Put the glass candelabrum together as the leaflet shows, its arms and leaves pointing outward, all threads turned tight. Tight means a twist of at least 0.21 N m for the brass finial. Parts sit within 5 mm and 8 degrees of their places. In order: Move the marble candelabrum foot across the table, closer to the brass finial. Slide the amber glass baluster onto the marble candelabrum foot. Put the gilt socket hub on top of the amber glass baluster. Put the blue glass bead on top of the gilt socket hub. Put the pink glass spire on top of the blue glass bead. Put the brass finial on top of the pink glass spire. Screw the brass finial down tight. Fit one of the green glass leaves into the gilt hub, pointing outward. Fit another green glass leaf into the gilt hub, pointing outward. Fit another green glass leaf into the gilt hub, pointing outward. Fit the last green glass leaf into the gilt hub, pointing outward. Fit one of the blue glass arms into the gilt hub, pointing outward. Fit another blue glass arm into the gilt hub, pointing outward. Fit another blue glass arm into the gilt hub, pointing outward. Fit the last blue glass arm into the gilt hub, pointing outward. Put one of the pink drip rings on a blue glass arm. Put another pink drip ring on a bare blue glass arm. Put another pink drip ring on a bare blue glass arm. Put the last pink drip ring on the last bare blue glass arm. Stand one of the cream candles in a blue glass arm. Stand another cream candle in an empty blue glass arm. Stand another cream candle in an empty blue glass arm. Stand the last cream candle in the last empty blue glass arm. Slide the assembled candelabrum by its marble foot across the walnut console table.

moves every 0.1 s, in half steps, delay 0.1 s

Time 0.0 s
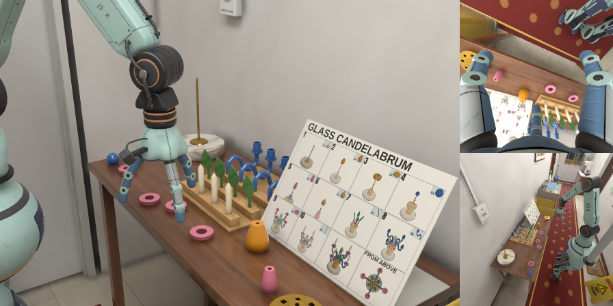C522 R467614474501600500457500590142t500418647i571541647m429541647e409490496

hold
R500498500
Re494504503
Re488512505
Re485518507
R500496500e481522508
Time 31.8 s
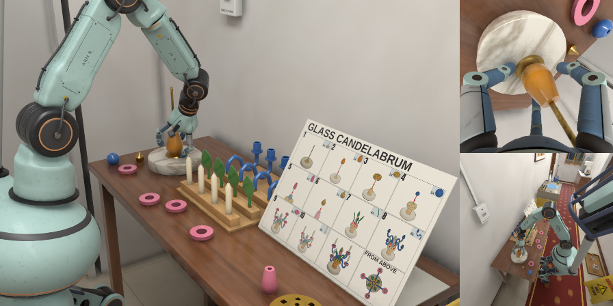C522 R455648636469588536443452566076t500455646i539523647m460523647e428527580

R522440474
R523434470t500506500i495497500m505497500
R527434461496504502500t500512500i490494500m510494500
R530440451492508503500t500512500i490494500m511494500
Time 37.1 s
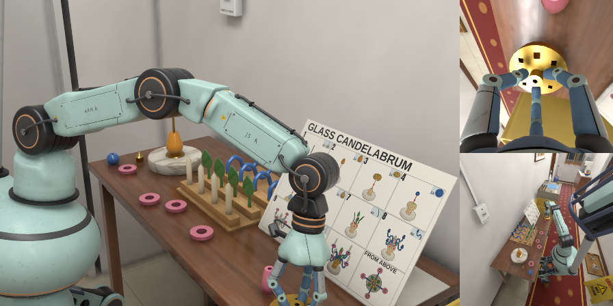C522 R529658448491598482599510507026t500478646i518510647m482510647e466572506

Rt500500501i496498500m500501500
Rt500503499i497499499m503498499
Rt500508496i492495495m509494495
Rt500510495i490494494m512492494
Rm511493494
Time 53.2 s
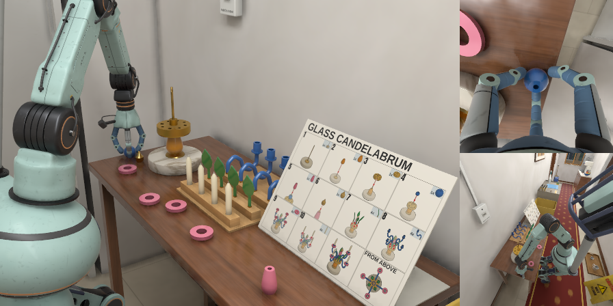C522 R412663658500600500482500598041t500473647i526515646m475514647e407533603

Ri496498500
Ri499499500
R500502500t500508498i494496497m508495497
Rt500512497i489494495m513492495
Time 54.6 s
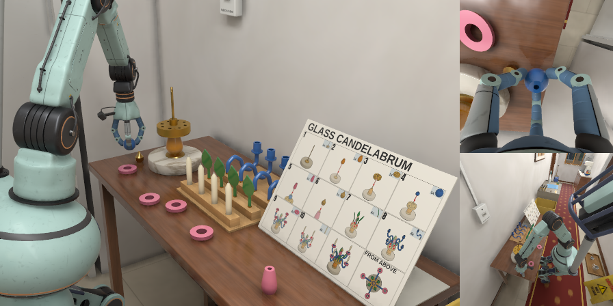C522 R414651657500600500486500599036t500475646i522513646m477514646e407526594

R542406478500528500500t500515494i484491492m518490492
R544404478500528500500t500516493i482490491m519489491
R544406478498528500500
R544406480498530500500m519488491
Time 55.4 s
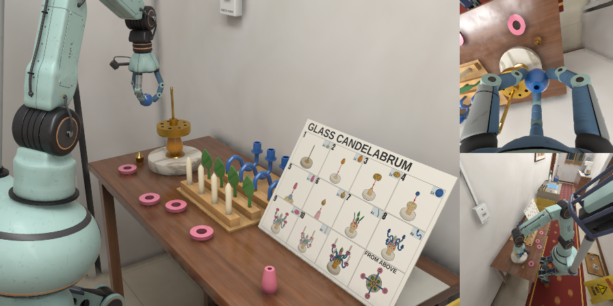C522 R432612648499600500526500597035t500476646i522513646m477514646e405516572

R548408477498530500500
R558426473498528500500
R565450468498528500500
R558474473500522498500
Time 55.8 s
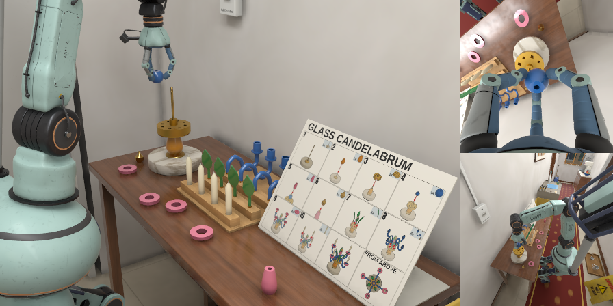C522 R445592642500600501548500587035t500476646i522513646m477514646e404514566

R540492480500514498500
R521498490
R510500495498502500500
hold
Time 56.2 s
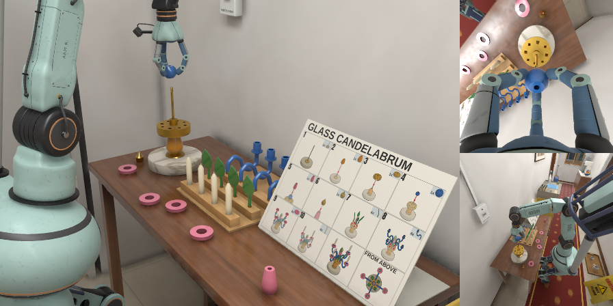C522 R452590638500600501556500583035t500476646i522513646m477514646e405514566

Ri483489492m520489491
R500500500
hold
hold
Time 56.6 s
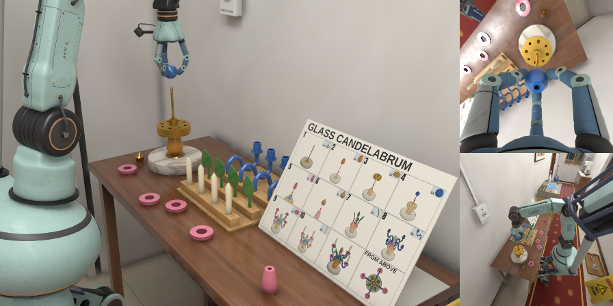C522 R453590638500600500556500583035t500476646i522513646m478514646e405514567

R502516500502500500500
R502530502
R502528502502500500500
R500520500
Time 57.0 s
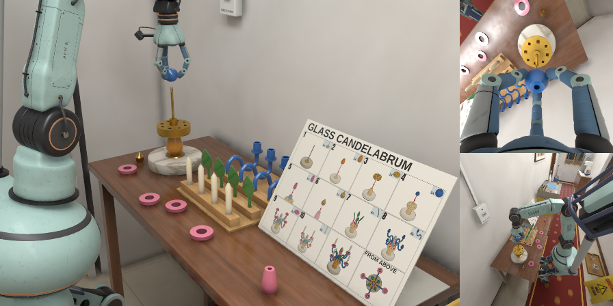C522 R453594638500600501556500583035t500476646i522513646m478514646e406515567

R500514500
R500510500i482490492
R500508500
R500508500
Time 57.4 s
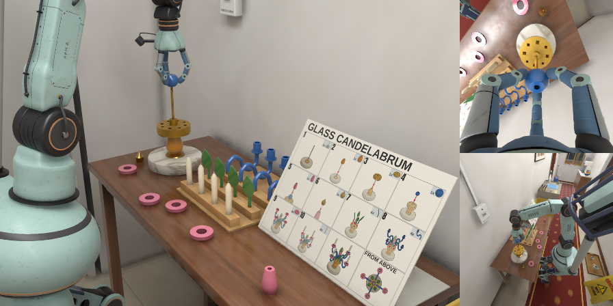C522 R453597638500600501556499583035t500476646i522513646m478514646e406515567

R500506500
R500506500
hold
R502504500
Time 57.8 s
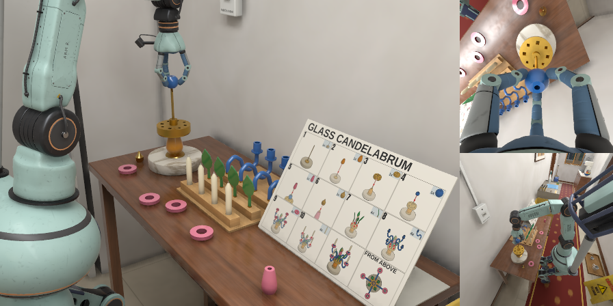C522 R453598638500600501556499583035t500476646i522513646m478514646e406515568

hold
hold
hold
R500520500
R500542500
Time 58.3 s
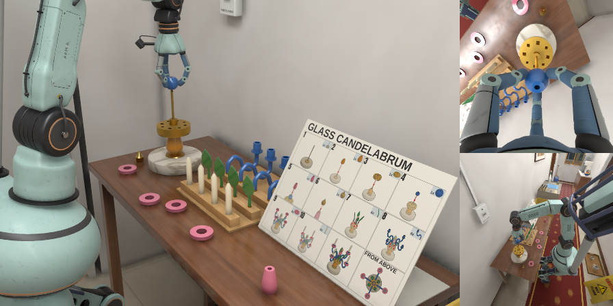C522 R453599638500600501556499583035t500476646i522513646m478514646e406515568

R500556500i481491492
R500560500
R500562500
R500560500
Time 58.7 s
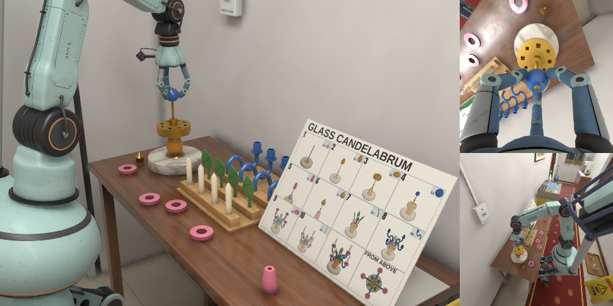C522 R453611638500600501556499583035t500476646i522514646m478514646e408516571

R500550500
R502538500
R500526500
R500518500t500510496i488494495m513492494
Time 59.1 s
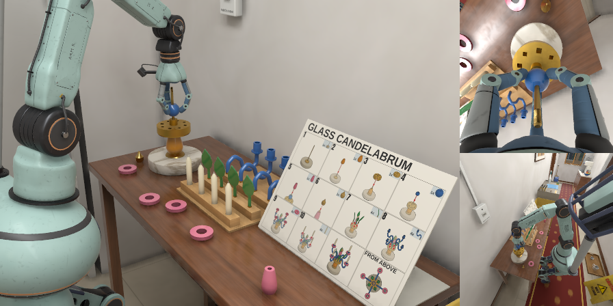C522 R453621638500600501557499582035t500476646i522514646m478514646e410518574

R500512500t500503499i496498499m505497499
Rt500499500i501500500m499500500
Rt500497500i503502500m497502500
Rt500495500i504503500m496503500
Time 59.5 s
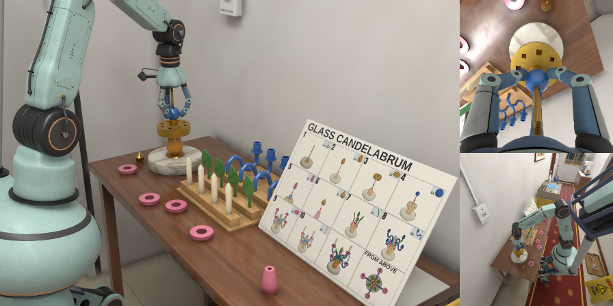C522 R453623638500600501557499582038t500474646i524514647m477515647e411518574

Rt500490500i508505500m492504500
Ri506503500m494503500
R500498500t500495500m496501500
hold
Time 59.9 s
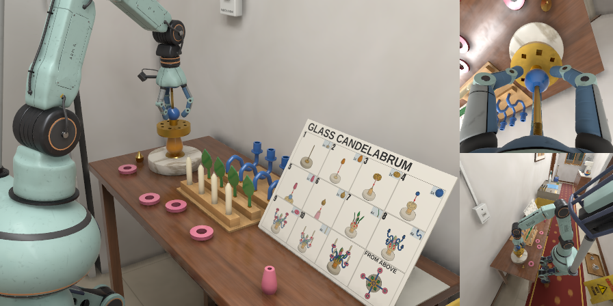C522 R453623638500600501556499583055t500465646i530518647m470519647e411518575

hold
hold
hold
R500476500
R500450500
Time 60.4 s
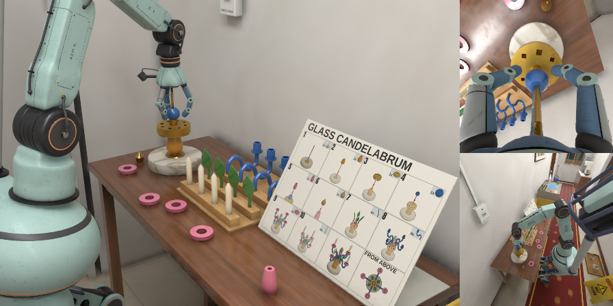C522 R453623638500600501556499583056t500464646i531518646m469518647e411518575

R500432500500502500500
R502424500500504500500i500499500m501499500
R503414494500510500500t500504499i494496498m506496498
R506410483500516502500t500500501i500499500m500499500
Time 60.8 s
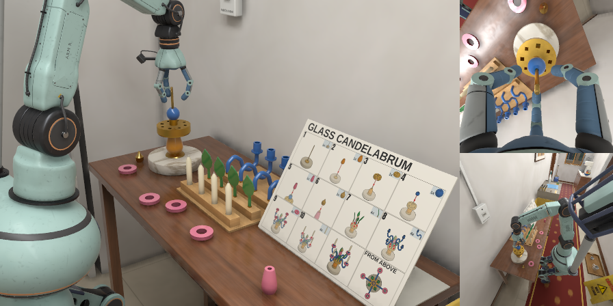C522 R454605638500600502560499580053t500465646i530517646m471517646e407515568

R517438450500520502500t500506499i493496498m507496498
R531472419498520500500t500500501i501501501m498501501
R537492404498520500500
R537498404498520500500
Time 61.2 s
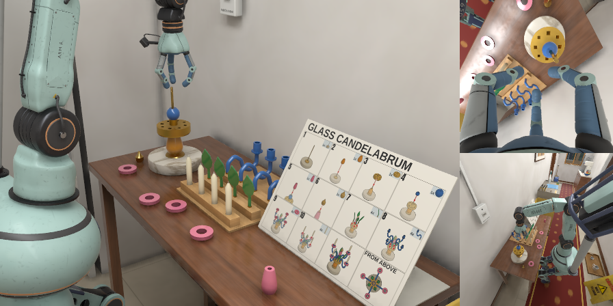C522 R459596622500600502571499571049t500467647i528516646m472516646e401512560

R537500402498520500500t500499500
R537502400498520500500
R537502400498520500500
R539502400498520498500
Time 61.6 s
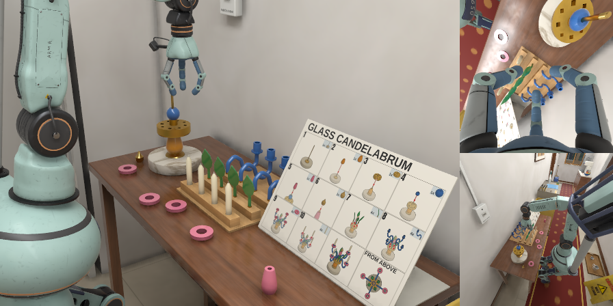C522 R468596601499600502581499559051t500466647i529517646m471517647e396511556

R539502402498518498500
R539502402498518500500
R537502402498520500500
R537504400496520500500
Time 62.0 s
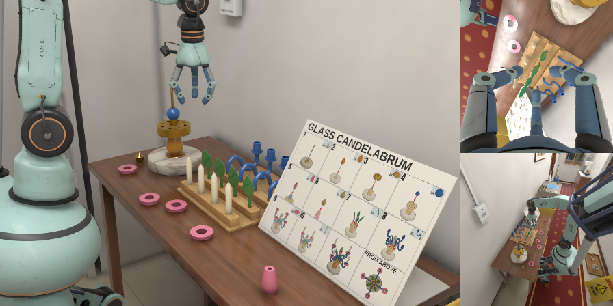C522 R476596580499600502588499547051t500466647i529517646m471517647e395511557

R537508400496520500500
R537512402498520498500
R539520402498520498500
R537528404498520500500
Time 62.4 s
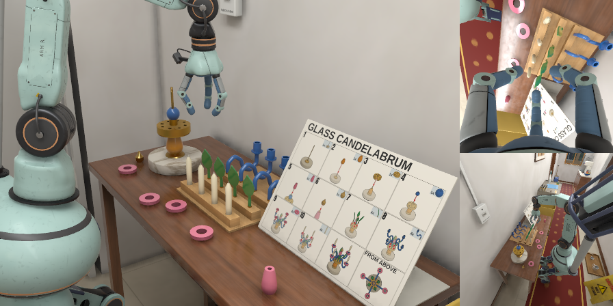C522 R484598559500600502594500533051t500466647i529517646m471517647e401512558

R537534406498520500500
R535540406496520498500
R534548410496520498500
R534554412498520500500
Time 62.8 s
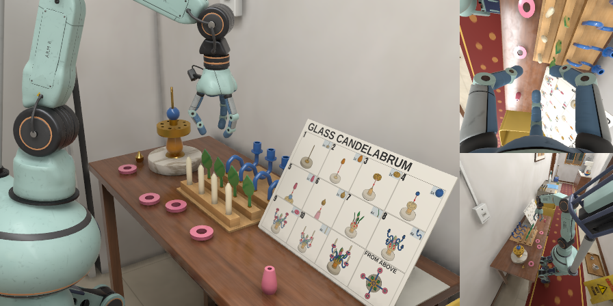C522 R492606539500600501598500518051t500466647i529517646m471517647e412514556

R534556412498520500500
R534556412498520498500
R532554415498518498500
R532556415498518500500
